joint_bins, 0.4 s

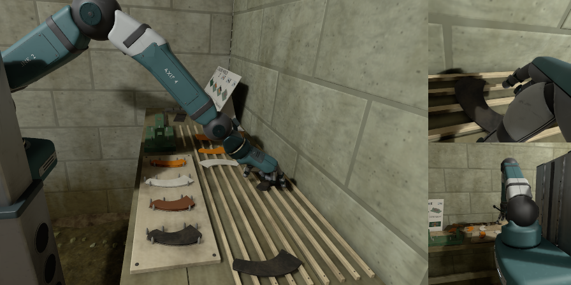R joints 96 47 91 -3 40, 24 -692 39, 36 -28 -89, -60 -80 1, 71, tips 16 -11 123, 15 105 124, 6 43 74. Torso joints 566. Base. Camera -603 -395 425, 90 -20 -38, -19 -98 5

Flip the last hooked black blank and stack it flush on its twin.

128 127 129 126 131 163 128 134 129 128 119 129 128 128 128 128 128 128 128
